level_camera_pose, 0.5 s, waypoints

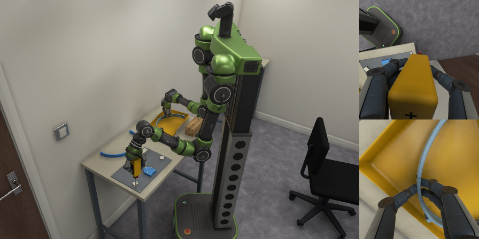R -57 1247 1868, 0 100 -1, 54 -1 -84, 0, tips 0 -9 144, 12 8 146, -12 8 146. L -189 1040 1051, 0 100 0, -74 0 -67, 35, tips 0 24 143, 12 -28 146, -12 -28 147. Base. Camera 2132, 2 57 82, 100 -4 0
R486812717500600499554499416000t500500500i500500500m500500500 L453760513500600500426500433035t500500500i500500500m500500500 B500500500

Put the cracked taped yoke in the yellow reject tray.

R486815717500600500554500416000t500499501i500500499 L453760513500600500426500433020t500464481i500535486m500535486
